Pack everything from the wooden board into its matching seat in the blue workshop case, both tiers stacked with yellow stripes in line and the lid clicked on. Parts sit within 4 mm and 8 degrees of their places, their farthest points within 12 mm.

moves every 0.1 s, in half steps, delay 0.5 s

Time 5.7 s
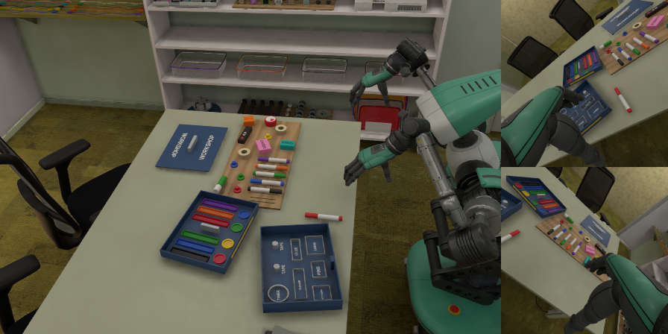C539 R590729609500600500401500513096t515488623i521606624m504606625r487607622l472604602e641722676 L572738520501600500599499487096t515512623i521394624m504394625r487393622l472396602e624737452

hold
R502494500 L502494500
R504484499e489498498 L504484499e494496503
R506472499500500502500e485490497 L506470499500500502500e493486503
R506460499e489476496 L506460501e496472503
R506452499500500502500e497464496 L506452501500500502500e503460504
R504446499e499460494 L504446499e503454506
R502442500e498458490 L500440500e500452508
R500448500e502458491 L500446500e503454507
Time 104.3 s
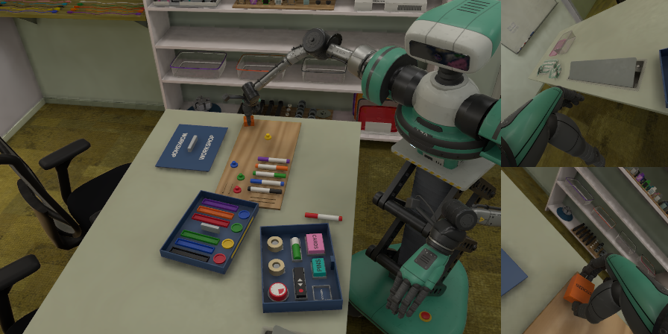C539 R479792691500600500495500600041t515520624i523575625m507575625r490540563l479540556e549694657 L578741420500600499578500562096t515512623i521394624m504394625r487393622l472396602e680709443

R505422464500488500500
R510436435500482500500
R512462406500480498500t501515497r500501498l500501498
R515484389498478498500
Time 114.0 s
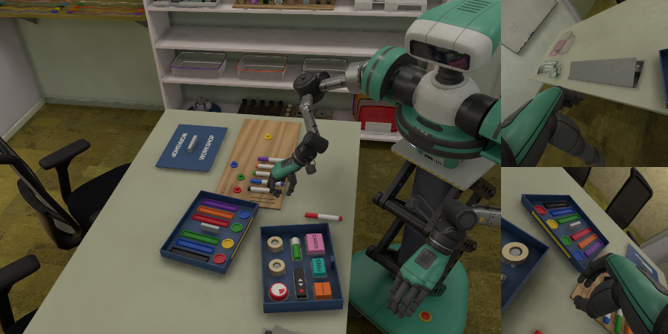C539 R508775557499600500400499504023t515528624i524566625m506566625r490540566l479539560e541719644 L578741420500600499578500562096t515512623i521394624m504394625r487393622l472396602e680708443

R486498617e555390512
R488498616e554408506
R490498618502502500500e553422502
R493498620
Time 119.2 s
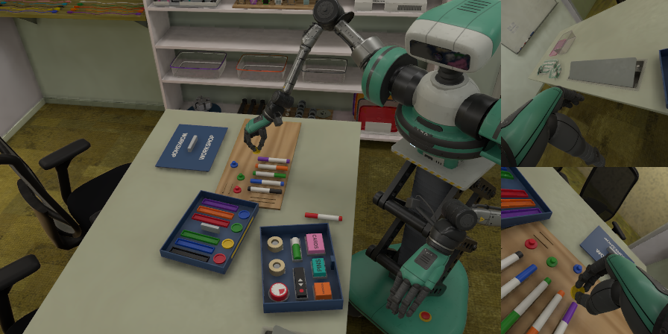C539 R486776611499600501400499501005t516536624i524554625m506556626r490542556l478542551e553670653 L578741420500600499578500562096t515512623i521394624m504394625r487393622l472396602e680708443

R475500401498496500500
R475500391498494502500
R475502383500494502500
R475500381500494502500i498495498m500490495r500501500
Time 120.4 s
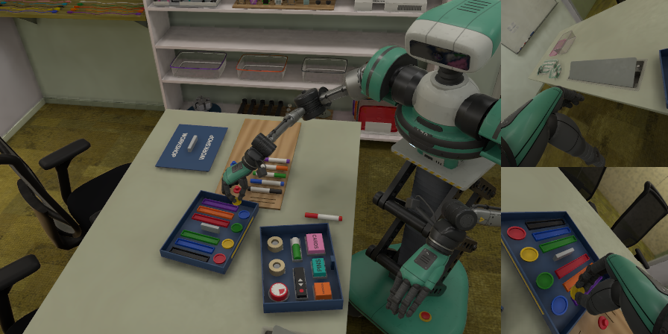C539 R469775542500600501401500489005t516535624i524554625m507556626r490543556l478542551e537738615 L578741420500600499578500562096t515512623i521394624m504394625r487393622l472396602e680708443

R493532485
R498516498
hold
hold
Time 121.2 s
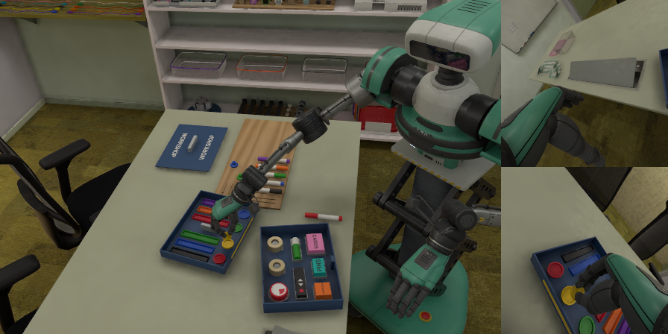C539 R462782515499600500401499485005t516535624i524554625m507556626r490543556l478542551e535737590 L578741420500600499578500562096t515512623i521394624m504394625r487393622l472396602e680708443

R500526500
R500530500t499514496i499496499
R500528500
R500524500m498489494
R502518500t499510497i499497499m499492496
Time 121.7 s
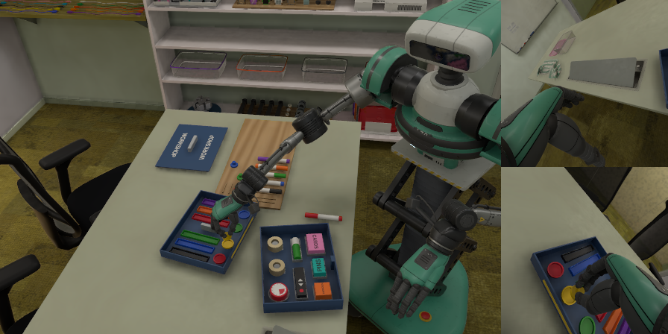C539 R462783515499600500401499485005t516535624i524554625m507556626r490543556l478542551e536738590 L578741420500600499578500562096t515512623i521394624m504394625r487393622l472396602e680708443

Rt500503499i500499500m500498499
Rt500499500i500501500m501501500
Rt500499500i500502500m501502500
Rt500498500i500502500m501502500
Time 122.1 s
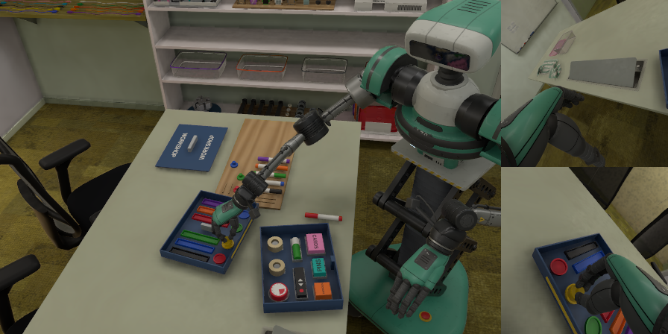C539 R462789515499600500401499485005t516535625i524554625m507556626r490543556l478542551e537739589 L578741420500600499578500562096t515512623i521394624m504394625r487393622l472396602e680708443

Rt500498500i500503500m500502500
Rt500495500i500507500m500506500r500499502l500499501
Rr500497503l501498503
Rt500499500m499503500r501497505l501497504
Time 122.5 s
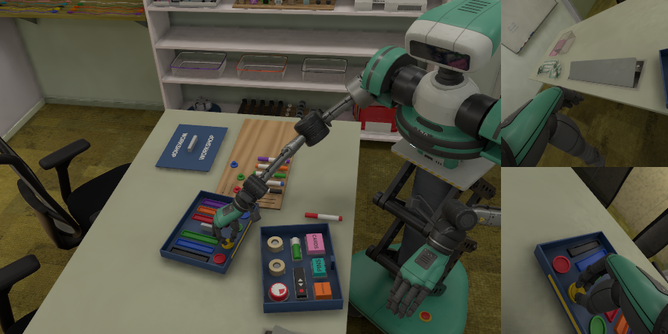C539 R462791515499600500401499485008t516533625i524555626m507558626r490543556l478542551e537740589 L578741420500600499578500562096t515512623i521394624m504394625r487393622l472396602e680708443

R500498500r500499506l501499505
Rr500500505e507508493
Rt499501500l501499503e516518487
Rr500500502l500500502e523524483
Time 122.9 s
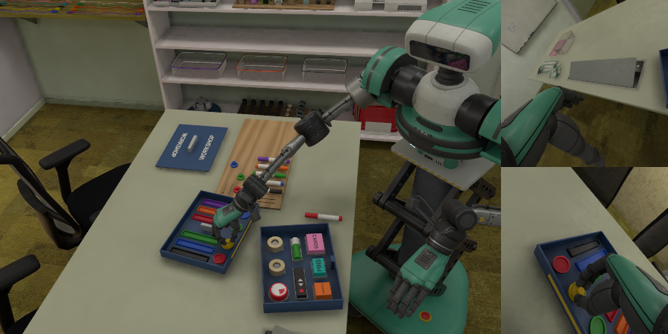C539 R462791515499600500401499485017t516530625i524560626m507562626r490542557l478541552e537740589 L578741420500600499578500562096t515512623i521394624m504394625r487393622l472396602e680708443

Rr500500502l500500502e523522481
hold
Re509508492
hold
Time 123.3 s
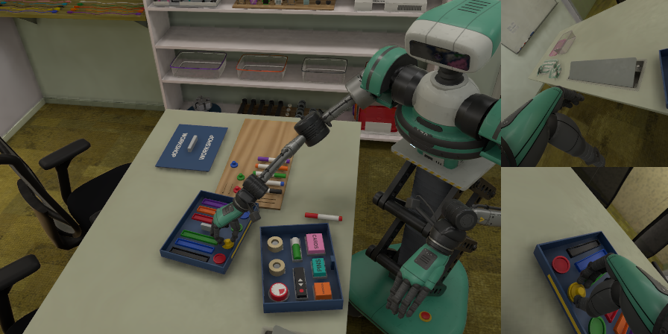C539 R462790515499600500401499485019t516530625i524563626m506564626r490540564l479539557e539741588 L578741420500600499578500562096t515512623i521394624m504394625r487393622l472396602e680708443

hold
hold
R500480500
R500458502t500498500i500502500m500501500
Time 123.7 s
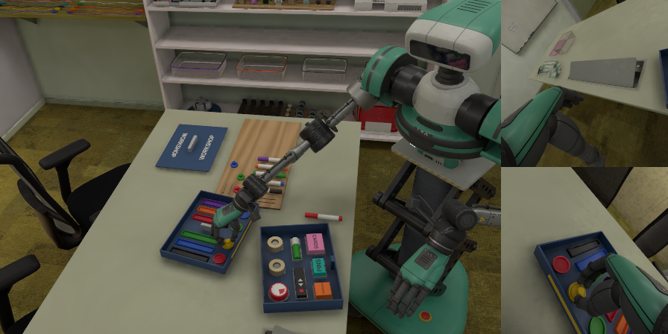C539 R462791515499600500401499485018t515530625i524563626m506564626r490540566l478539559e542744585 L578741420500600499578500562096t515512623i521394624m504394625r487393622l472396602e680708443

R501434514500502500500m500502500
R502426530500504500500i500502500
R504440562500506498500
R508466592500508498500
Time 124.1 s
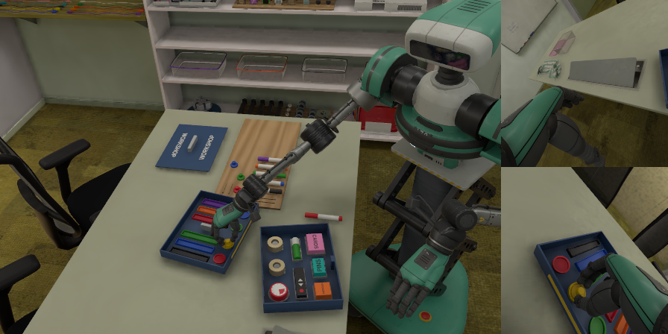C539 R462789515499600500401499485018t515530625i524563626m506564626r490540566l478539559e542745585 L578741420500600499578500562096t515512623i521394624m504394625r487393622l472396602e680708443

R511488608500510498500
R511496610502510500500
R512500612502510500500
R512502612502510500500
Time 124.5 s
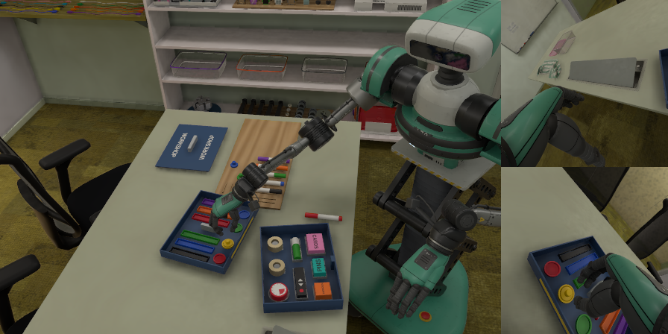C539 R463776521498600500401498487022t515528625i524565626m506566626r490540566l478539559e540744591 L578741420500600499578500562096t515512623i521394624m504394625r487393622l472396602e680708443

R513502610500510498500
R511500610500510498500e524488593
R511500610500510498500e528482590
R511500610502508500500e533482585
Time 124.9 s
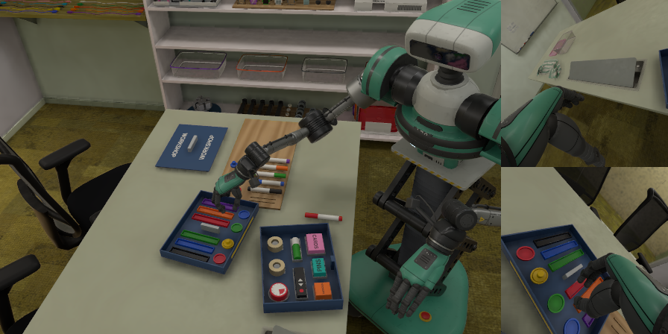C539 R465774541498600500400498493022t515528625i524566626m506566626r490540566l478539559e543747610 L578741420500600499578500562096t515512623i521394624m504394625r487393622l472396602e680708443

R511500610502508500500
R511500610500510500500
R510502606500510500500
R511508596502508498500
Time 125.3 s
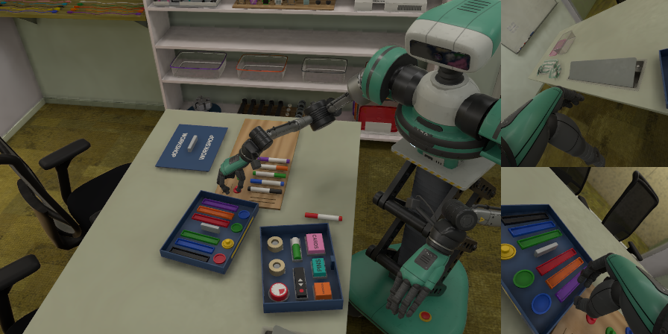C539 R468775564499600500400499500022t515528625i524566626m506566626r490540566l478539559e549746629 L578741420500600499578500562096t515512623i521394624m504394625r487393622l472396602e680708443

R507514570502506498500
R504520540500504500500
R503516516
hold
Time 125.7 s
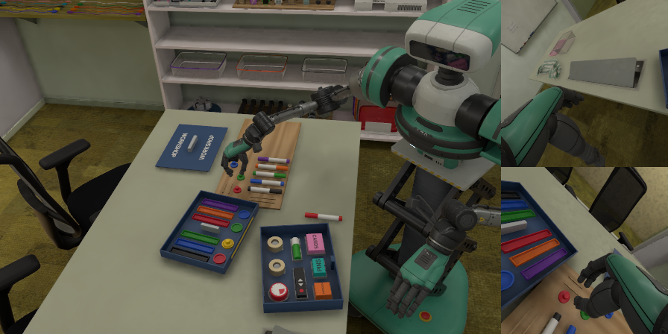C539 R470775586498600500400498507022t515528625i524566626m506566626r490540566l478539559e558743644 L578741420500600499578500562096t515512623i521394624m504394625r487393622l472396602e680708443

R500500500
hold
hold
hold
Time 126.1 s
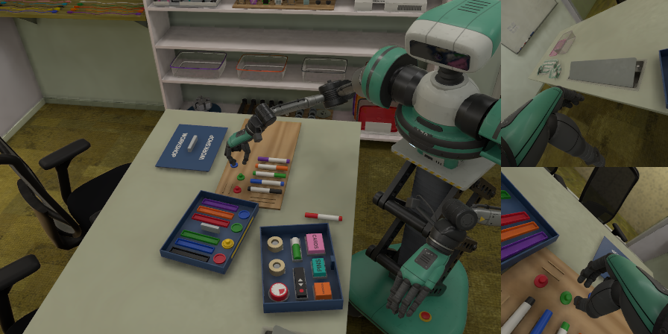C539 R471778599499600500401499510022t515528625i524566626m506566626r490540566l478539559e564743649 L578741420500600499578500562096t515512623i521394624m504394625r487393622l472396602e680708443

R500516498
R500536498502500500500
R500552498
R500556498t500505500i500496500m500496500
R502546500t500507500i500494500m500494500
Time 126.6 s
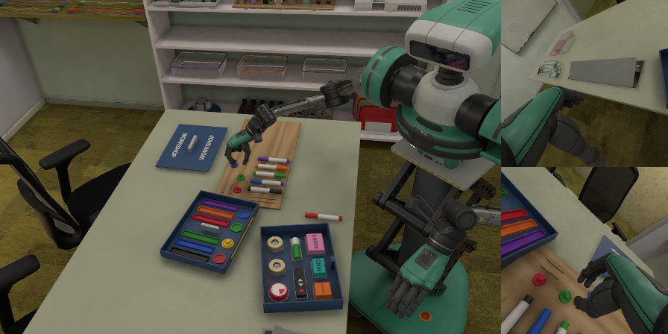C539 R471778599499600500401499510022t515528625i524566626m506566626r490540566l478539559e564743649 L578741420500600499578500562096t515512623i521394624m504394625r487393622l472396602e680708443

R502532500i500494500m500494500
R500514502500500500500t500506499i500494499m500494499
Rt500506499i500494499m500494499
Rt500501500i500494500m500499500
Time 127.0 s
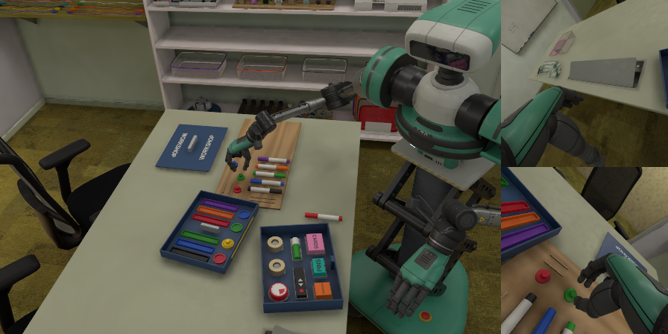C539 R471788598499600501401499510021t515529625i524565626m506565626r490540566l478539559e565745647 L578741420500600499578500562096t515512623i521394624m504394625r487393622l472396602e680708443

Rt500504499i499499500m500498499
Rt501510497i498498499m500496498r500500498l501500499
Rt502516494i498496497m500493496r500500497l501500497
Ri499494497
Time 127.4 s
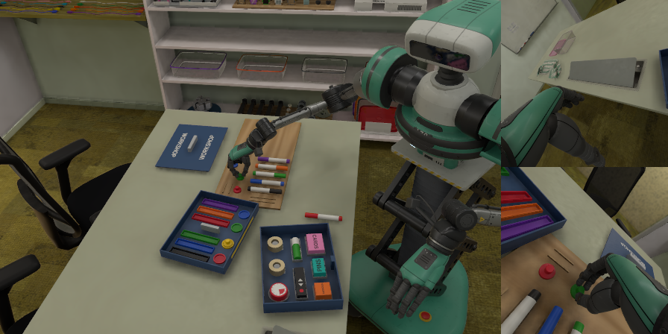C539 R471792599499600501401499510008t515535625i524558625m506558626r490540566l478539559e566746646 L578741420500600499578500562096t515512623i521394624m504394625r487393622l472396602e680708443

R500500500r500500497l501500497
Rt501512496m499492497r500500497
Ri498494498l500500498
R500498500r500500497l500500498
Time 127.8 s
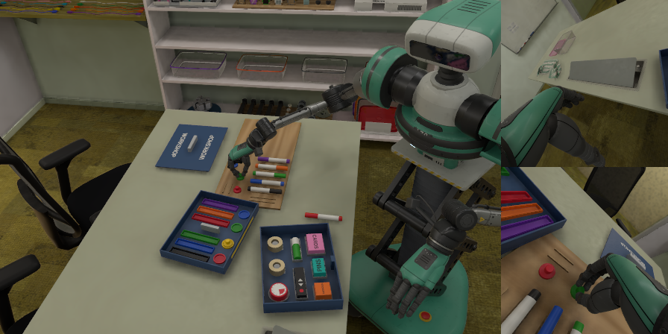C539 R471792599499600501401499510006t515537624i524558625m506558625r490540564l479539557e566746646 L578741420500600499578500562096t515512623i521394624m504394625r487393622l472396602e680708443

R500486500
R500468498r500501497l500501498
R500444492500498500500
R498426480500494500500
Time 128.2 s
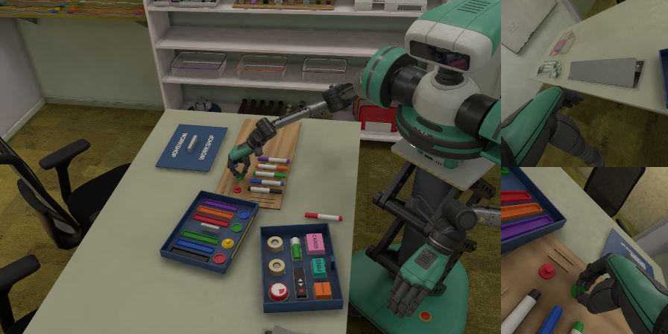C539 R471792599499600501401499510006t515537624i524557625m506558625r490540561l479539555e566746646 L578741420500600499578500562096t515512623i521394624m504394625r487393622l472396602e680708443

R498434449500492500500r500501499l500501499e462480491
R496452419500490500500
R495476401500490498500
R496490395500488498500t500513496r499501499l500501499
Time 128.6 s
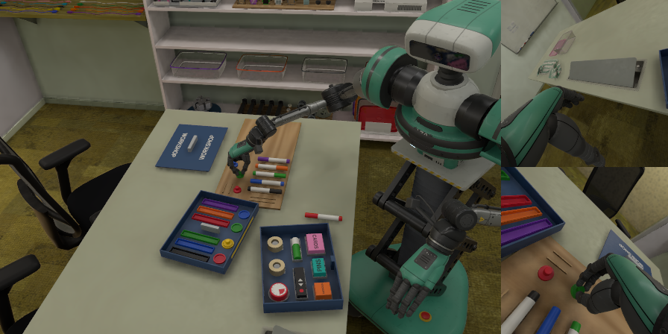C539 R471786598499600501400499510006t515537624i524558625m506558625r490541558l479540552e565745647 L578741420500600499578500562096t515512623i521394624m504394625r487393622l472396602e680708443

R497498393500488500500
R497498393498490500500
R498500394498490500500
R498500394500488500500
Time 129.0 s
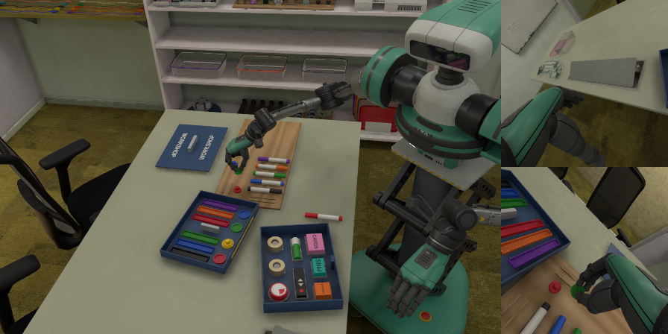C539 R471775584499600501400499503006t515537624i524558625m506558625r490542557l478541552e556743642 L578741420500600499578500562096t515512623i521394624m504394625r487393622l472396602e680708443

R496500395500488502500
R496502395498490500500
R499512402498490500500
R500522414498490500500
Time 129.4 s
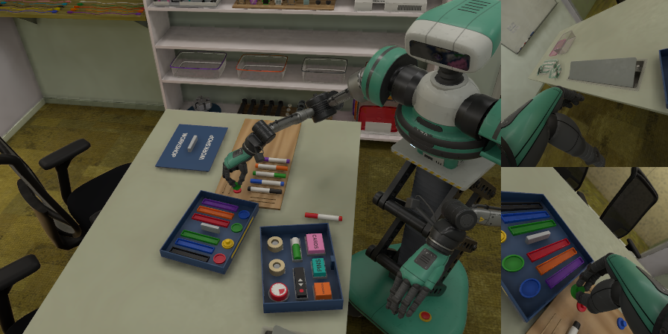C539 R470775562500600501400500496006t515537624i524557625m506558626r490542556l478542551e548746627 L578741420500600499578500562096t515512623i521394624m504394625r487393622l472396602e680708443

R499530443500492502500
R499532474
R501522494
R500508500498500500500
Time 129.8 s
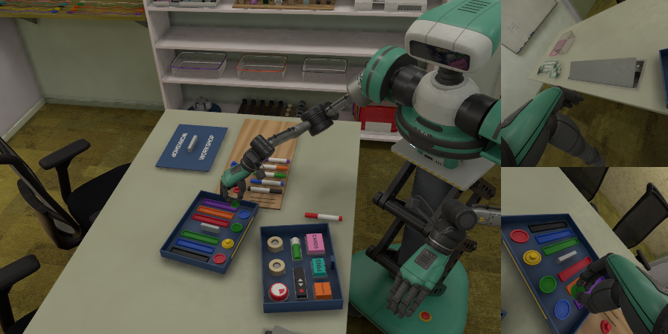C539 R469776540500600501401500488006t515537624i524557625m506558626r490542556l478542551e544748610 L578741420500600499578500562096t515512623i521394624m504394625r487393622l472396602e680708443

hold
hold
hold
R504512501
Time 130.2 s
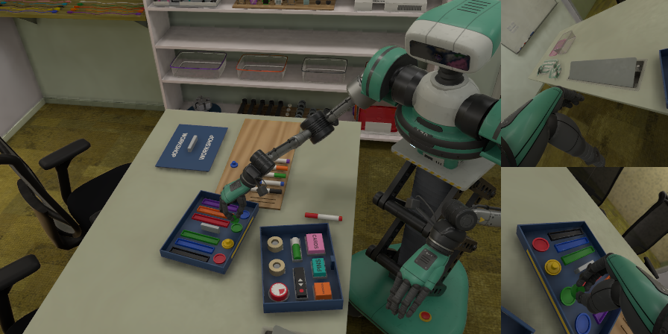C539 R469782532500600501401500484006t515537624i524557625m506558626r490542556l478542551e544749604 L577741420500600499578500562096t515512623i521394624m504394625r487393622l472396602e680708443

R507526503
R507532503
R502528502
R502524500
R502520500t500509497i499496499m500494498
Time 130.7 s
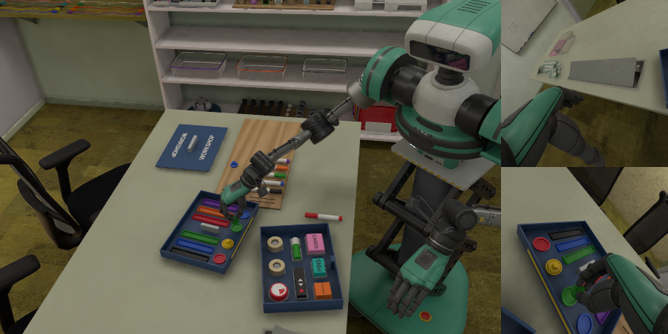C539 R469783532499600501401500484006t515537624i524557625m506558626r490542556l478542551e544749604 L578741420500600499578500562096t515512623i521394624m504394625r487393622l472396602e680708443

Rt500503499i500498499m500498499
R500502500t500499500i500501500m500501500
Rt500499500
Rt500499500i500502500m500502500
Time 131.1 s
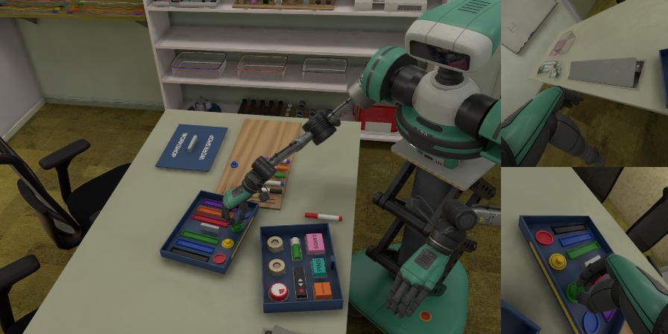C539 R470789533499600501401500484006t515537624i524557625m506558626r490542556l478542551e546751605 L578741420500600499578500562096t515512623i521394624m504394625r487393622l472396602e680708443

Rt500498500i500503500m500502500
Rt500495500i500505500m500505500r500499501l500499501
Rr500497503
Ri500502500m500502500r500499506l501498505
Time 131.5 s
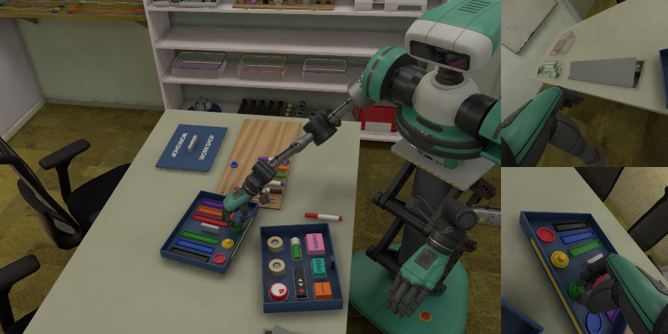C539 R470791533499600501401500484009t515535625i524559625m506559626r490542556l478542551e546751605 L578741420500600499578500562096t515512623i521394624m504394625r487393622l472396602e680708443

R500496500r500499505l501499503
R500480500l501499506
R498458502t500498500i500502500m500502499r500500502
R499436515r500500502l500499504
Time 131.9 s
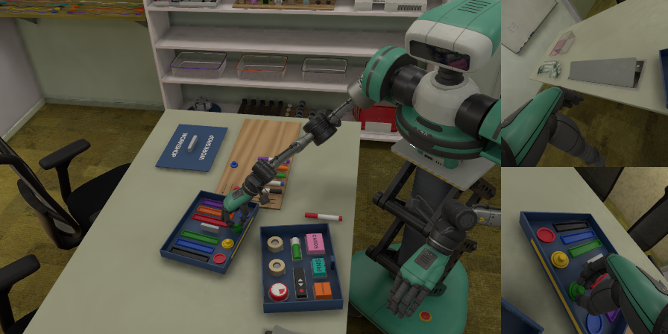C539 R470791533499600501401500484018t515531625i524564625m506564626r490540558l478541552e546751605 L578741420500600499578500562096t515512623i521394624m504394625r487393622l472396602e680708443

R498424531t500498500r500500502l500500502
R494440564r500500502e492480554
R494468593r500500502e501482579
R493488609
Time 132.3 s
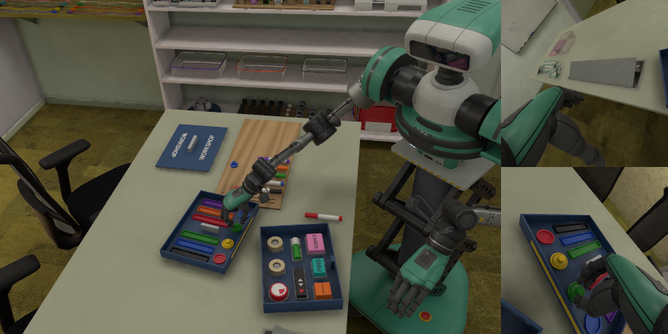C539 R470785533499600500401499484020t515529624i524565625m506565625r490540563l479539558e545750605 L578741420500600499578500562096t515512623i521394624m504394625r487393622l472396602e680708443

R493496611
R491498612
R491500612
R493500611
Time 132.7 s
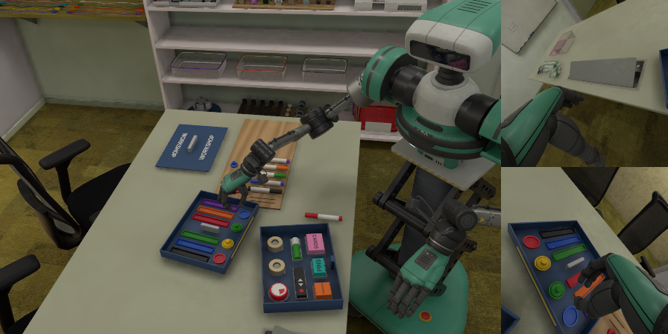C539 R469775547499600501401499484023t515528624i524566625m506566625r490540566l478539560e544747615 L578741420500600499578500562096t515512623i521394624m504394625r487393622l472396602e680708443

R493500611
R494500613
R493500611
R493500611
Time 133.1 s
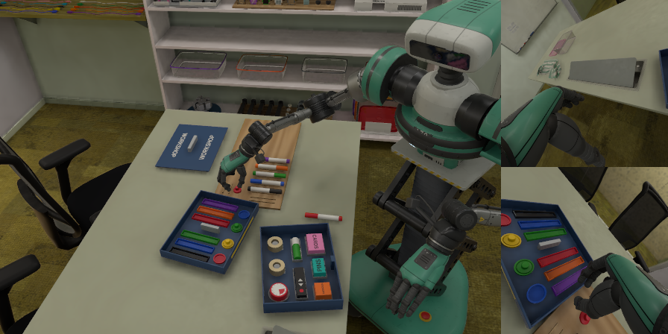C539 R467774570499600501401499484023t515528624i524566625m506566625r490540566l478539560e549743634 L578741420500600499578500562096t515512623i521394624m504394625r487393622l472396602e680708443

R493500611
R492502607
R492508597
R495516570
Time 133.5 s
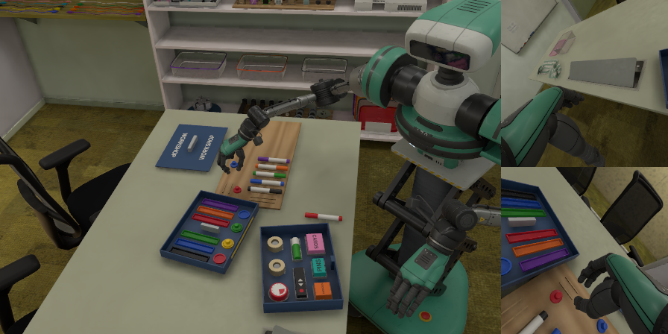C539 R466775593499600500401499484023t515528624i524566625m506566625r490540566l478539560e557738648 L578741420500600499578500562096t515512623i521394624m504394625r487393622l472396602e680708443

R498520541
R500514518
hold
hold
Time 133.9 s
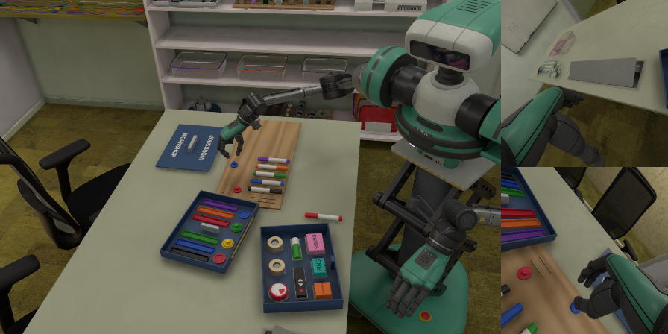C539 R464776614499600500401499484023t514528624i524566625m506566625r490540566l478539560e565737654 L578741420500600499578500562096t515512623i521394624m504394625r487393622l472396602e680708443

hold
R500518498
R500538498
R502554500498500502500
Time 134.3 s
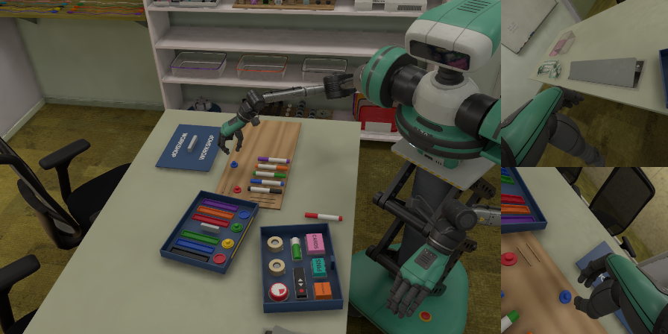C539 R464778618499600500401500484023t515528624i524566625m506566625r490540566l478539560e567738654 L578741420500600499578500562096t515512623i521394624m504394625r487393622l472396602e680708443

R502556500t500503500i500498500m500498500
R502548500t500505500i500495500m500496500
R500532498t500505500
R500516498t500505500i500495500m501496500
R500504500t500505500i500495500m501496500
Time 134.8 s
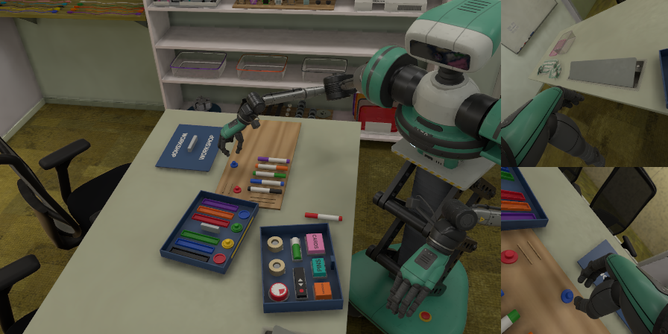C539 R464783618499600501401500484023t515528624i524566625m506566625r490540566l478539560e568740653 L578741420500600499578500562096t515512623i521394624m504394625r487393622l472396602e680708443

Rt500505500i500495500m500496500
Rt500501500i500495500m500501500
Ri500495500m500501500
Rt500504498i499499499m500498499
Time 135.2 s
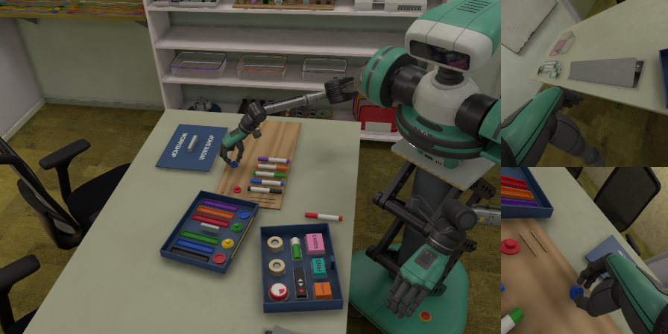C539 R464792617499600500401499484013t515533624i524561625m506562625r490540566l478539560e569742652 L578741420500600499578500562096t515512623i521394624m504394625r487393622l472396602e680708443

Rt501510497i499498499m500495499r500500498l501500498
Rt501512496i499496498m499494498r500500497
Rt501511497i499495498l501500497
Rr500500497
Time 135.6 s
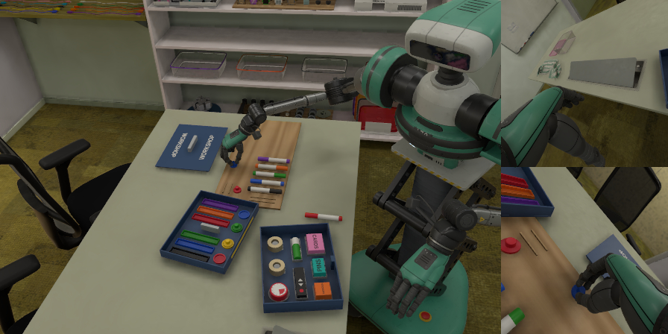C539 R464792617498600500401498484009t515535625i524556626m507561625r490540566l478539560e569742652 L578741420500600499578500562096t515512623i521394624m504394625r487393622l472396602e680708443

R500496500m500494497r500500497l501500498
R500484500t501509497i499497499l501500498
R500466498r500500497l500500498
R500440490
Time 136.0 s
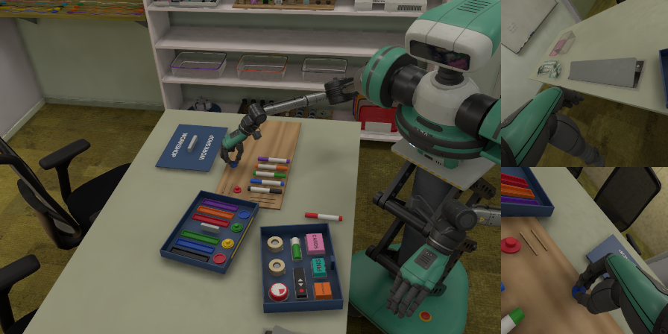C539 R464792617498600500401498484005t515537624i524555625m506560625r490540563l479539558e569742652 L578741420500600499578500562096t515512623i521394624m504394625r487393622l472396602e680708443

R503424475r500501497l500500498
R507434444
R512456414500500498500t500509498m500493498r500501498l500501498
R516478395e462492483
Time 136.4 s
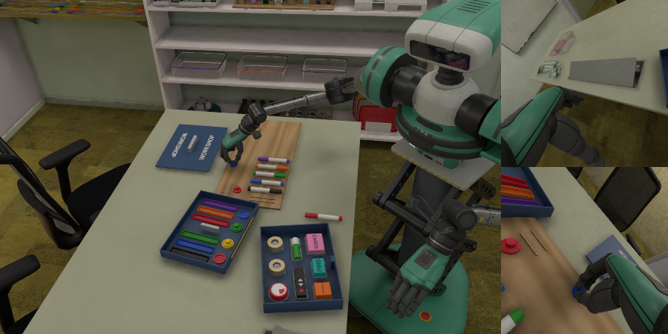C539 R464790617498600500401498484005t515538624i523554625m506560625r490540561l479539555e569741653 L578741420500600499578500562096t515512623i521394624m504394625r487393622l472396602e680708443

R517492391t500510497m500492497r500501499
R517500391t501512495i499496498l500501499
R517500391t501513495i499495498m500491496r500501499
R517498389500500500500r499501499l500501499
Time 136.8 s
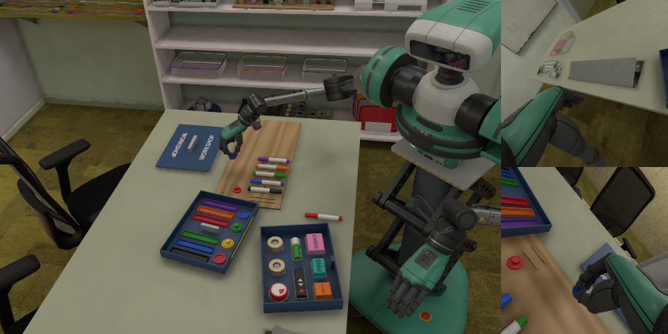C539 R465777609498600500401498484005t515538624i523555625m506560625r490540558l479540553e565739652 L578741420500600499578500562096t515512623i521394624m504394625r487393622l472396602e680708443

R517498389t500513496r499502499
R517500389i499496499
R517502391
R517510397
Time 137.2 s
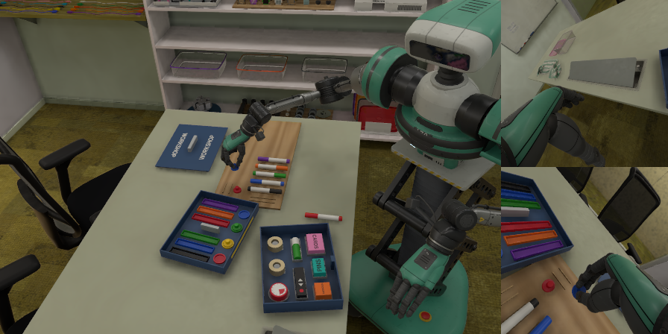C539 R469775587499600500401499484005t515538624i523554625m506560626r490541557l478541552e556739646 L578741420500600499578500562096t515512623i521394624m504394625r487393622l472396602e680708443

R515520408
R511532439
R506534470
R502522491
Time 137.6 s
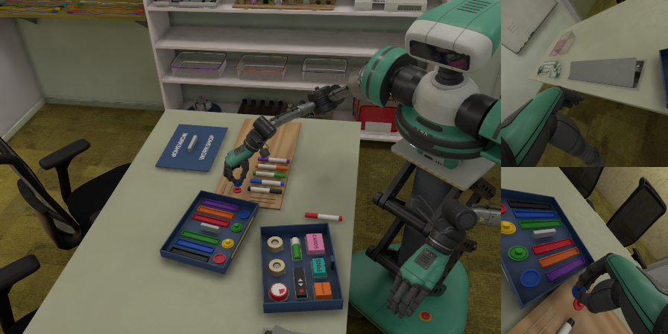C539 R472776564499600501401499485004t514538624i524554625m507560626r490543556l478542551e549745632 L578741420500600499578500562096t515512623i521394624m504394625r487393622l472396602e680708443

R502508498
hold
hold
R504510501
